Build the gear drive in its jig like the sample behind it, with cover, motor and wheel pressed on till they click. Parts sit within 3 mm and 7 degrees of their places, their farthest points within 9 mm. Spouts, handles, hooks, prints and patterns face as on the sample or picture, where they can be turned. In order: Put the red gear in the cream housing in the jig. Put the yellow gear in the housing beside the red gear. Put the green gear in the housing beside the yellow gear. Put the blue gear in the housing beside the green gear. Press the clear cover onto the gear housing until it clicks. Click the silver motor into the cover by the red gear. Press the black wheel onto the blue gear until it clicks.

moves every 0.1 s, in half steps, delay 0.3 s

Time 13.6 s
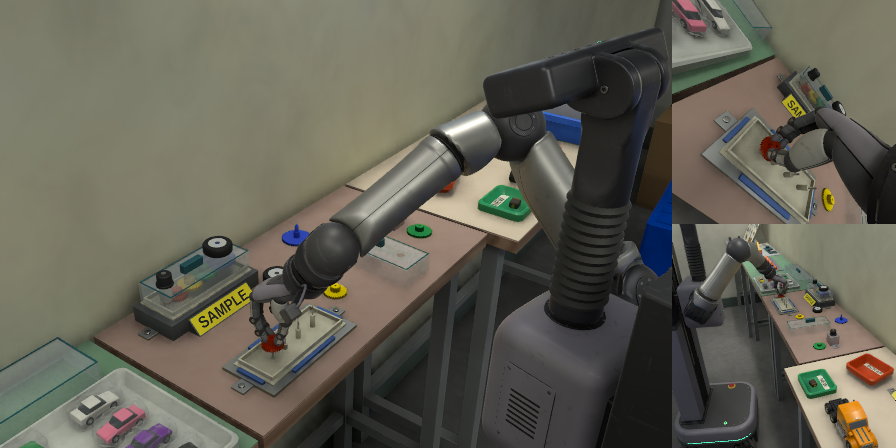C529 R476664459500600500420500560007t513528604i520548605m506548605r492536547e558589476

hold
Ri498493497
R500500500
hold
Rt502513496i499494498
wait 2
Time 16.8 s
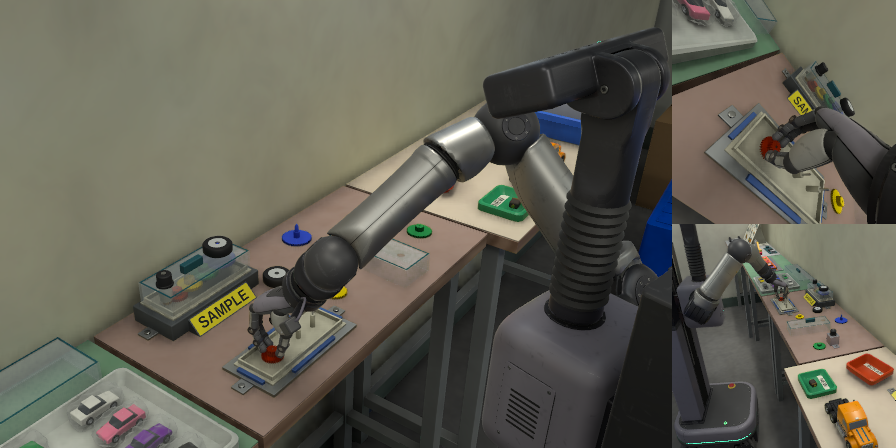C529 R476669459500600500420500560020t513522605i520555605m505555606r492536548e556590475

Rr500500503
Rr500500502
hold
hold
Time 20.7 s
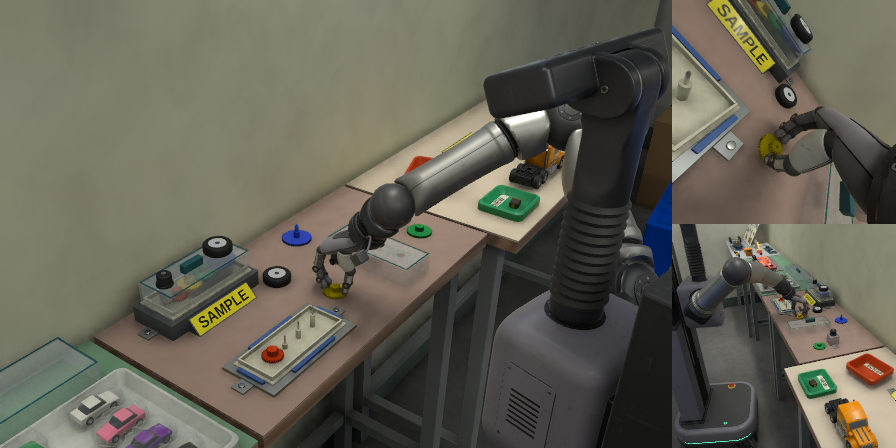C529 R500673505500600500420500560021t513523605i520556605m505556606r492534555e587597502

Rt500505500i500495500m500494500
Rt500501499i500494500m500499499
Rt500505498i499498499m500497498
Rt501511496i499497498m499495497r500500499
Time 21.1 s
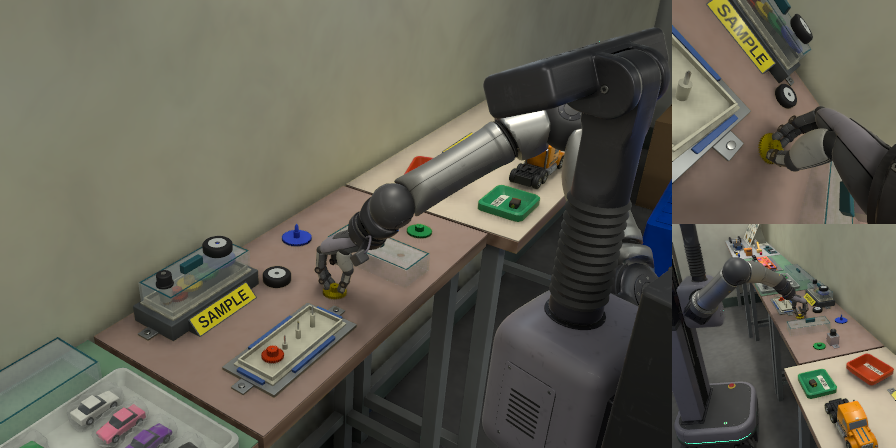C529 R500673505500600500420500560010t513528605i520550606m506550606r492534555e587597502

Rt502516495i499496498m499493497r500500497
Rt501513497i499496499m500494498
Rt501511497
Rt500510497i499495498r500500498
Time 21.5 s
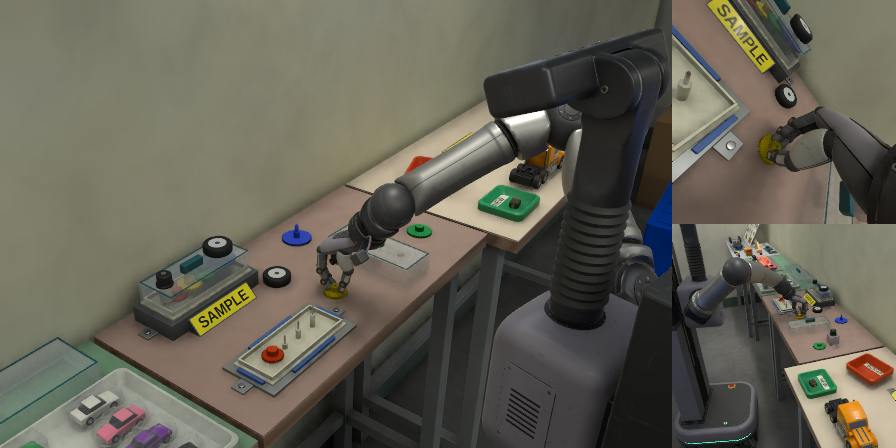C529 R500673505500600500420500560008t513528604i520549605m505549605r492534555e587597502

Rr500500498
hold
Rm499493497r500500498
hold
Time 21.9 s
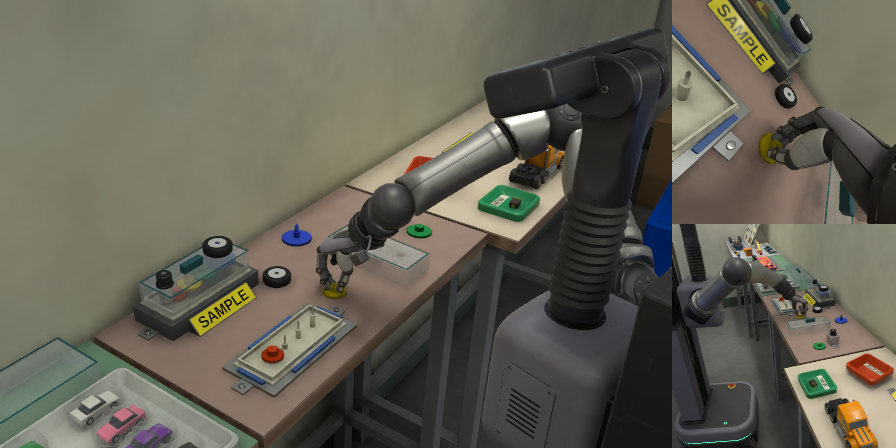C529 R500673505500600500420500560007t513529605i520549605m506550606r492534552e587597502

R499494498
R499482498r500501498
R499464496
R497444492
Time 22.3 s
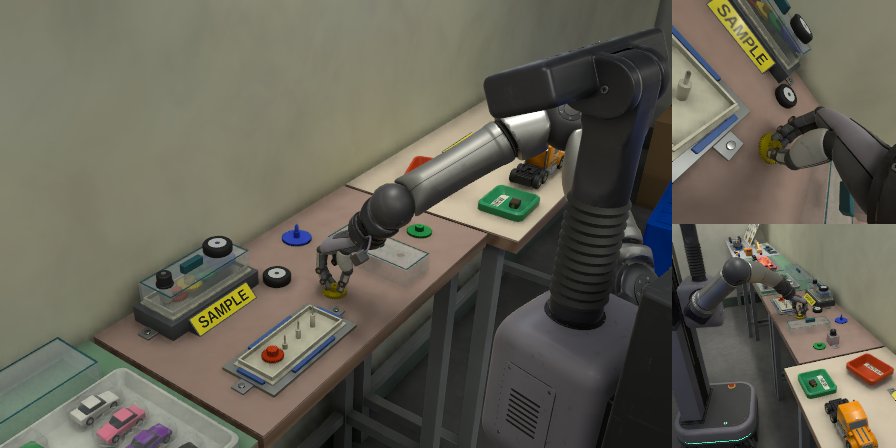C529 R500673505500600500420500560007t513529605i521549605m505549606r492534550e587597502

R489432476
R475430448r500501499
R461440421e467470463
R451456399e448470457
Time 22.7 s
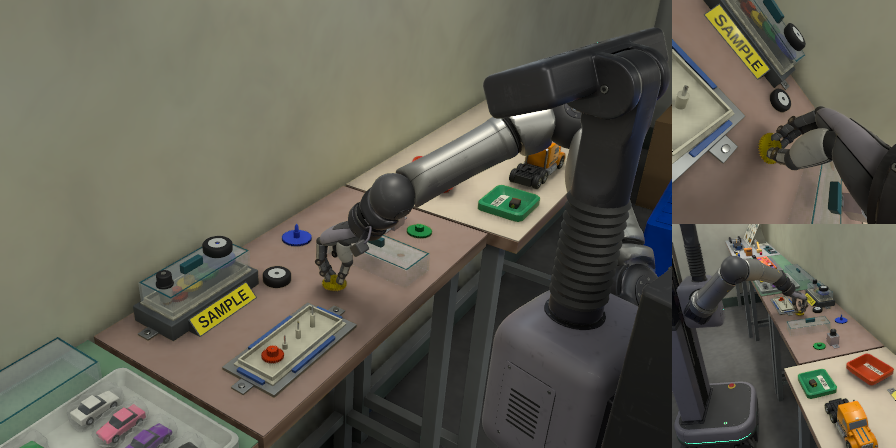C529 R499665504500600500420500560007t513529605i520549605m505549606r492535548e588595500

R447472389e436474453
R446486386e430476447
R446496386t499511496r500501500e426482444
R448504387t499512496i498495498e426488442
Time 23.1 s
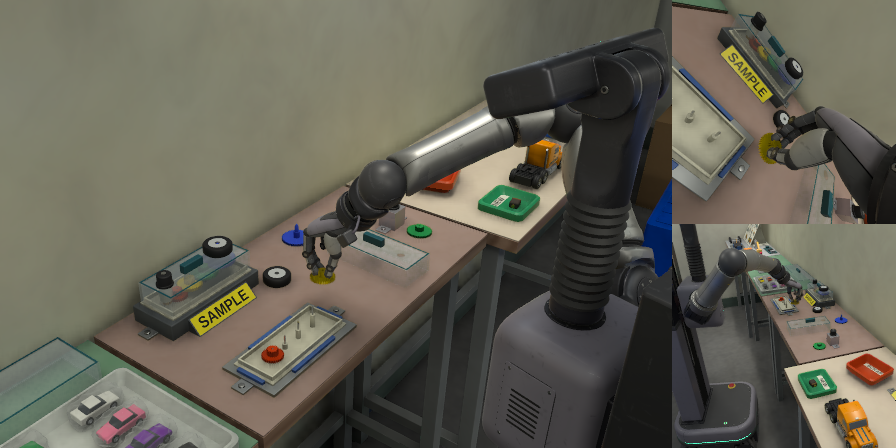C529 R493657490500600500420500560007t513529605i520549605m505549606r492536547e581590494

R452512398t500513495i498494498m500492496
R460522414t500515495
R472528440
R485530465t500513496m499493497
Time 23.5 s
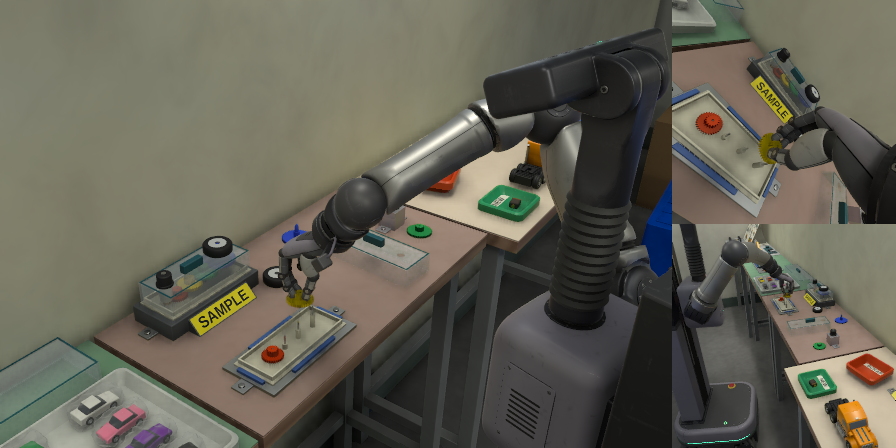C529 R483658470501600500420500560007t513529605i520549605m505549606r492537547e569587484

R495524485
hold
Rt500510497i499496499
hold
